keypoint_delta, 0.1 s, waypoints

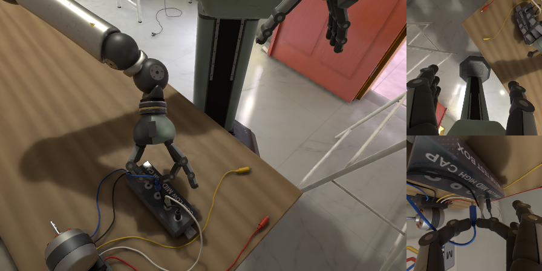R -60 537 287, 11 60 -79, 99 -2 12, 6, tips 0 -14 130, 23 77 145, 0 10 131, -23 78 145. L 211 288 484, 0 100 0, -100 0 -7, 126, tips 0 76 145, 23 -74 147, 0 -74 147, -23 -74 147. Base. Camera 634, 6 78 62, 100 -7 0

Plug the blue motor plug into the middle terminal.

R499509500507494495495495495t500512492i500498501m500481488r500497501 L501500500500501499500501499 B500500500
